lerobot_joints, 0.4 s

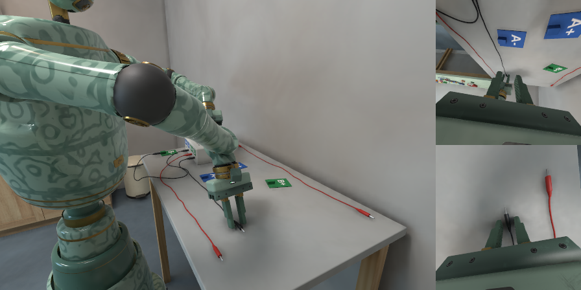R joints 90 13 -120 83 -135 86 -67, 510 -126 15, 19 -29 -94, -85 -52 -1, 25. L joints 70 69 -83 119 -94 50 -54, 419 188 138, 15 -65 -74, 98 21 0, 28. Torso joints 337. Base. Camera 502 -640 400, -6 95 -32, 100 6 -3
{"right_j1.pos": 89.8, "right_j2.pos": 13.3, "right_j3.pos": -119.7, "right_j4.pos": 82.7, "right_j5.pos": -134.9, "right_j6.pos": 85.6, "right_j7.pos": -67.0, "right_grip.pos": 23, "left_j1.pos": 70.2, "left_j2.pos": 69.2, "left_j3.pos": -83.1, "left_j4.pos": 118.6, "left_j5.pos": -93.9, "left_j6.pos": 50.1, "left_j7.pos": -54.0, "left_grip.pos": 25, "t1.pos": 336.9, "forward.pos": 0.0, "left.pos": 0.0, "turn_left.pos": 0.0}

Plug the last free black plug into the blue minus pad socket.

{"right_j1.pos": 89.5, "right_j2.pos": 13.1, "right_j3.pos": -119.8, "right_j4.pos": 82.1, "right_j5.pos": -134.9, "right_j6.pos": 85.4, "right_j7.pos": -67.1, "right_grip.pos": 17, "left_j1.pos": 70.2, "left_j2.pos": 69.1, "left_j3.pos": -83.1, "left_j4.pos": 118.4, "left_j5.pos": -93.8, "left_j6.pos": 50.2, "left_j7.pos": -54.2, "left_grip.pos": 25, "t1.pos": 336.7, "forward.pos": 0.0, "left.pos": 0.0, "turn_left.pos": 0.0}
